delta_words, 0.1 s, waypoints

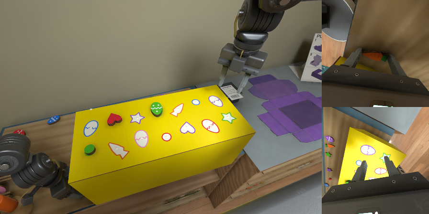R 226 325 400, 0 100 0, 81 0 -59, 50. L -325 647 194, 14 98 10, -57 0 82, 76. Base. Head -18 47. Camera 674, 0 73 68, 100 0 0

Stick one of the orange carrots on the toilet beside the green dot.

R up 1 L right 0 tipaway 0 close 14 B500500501
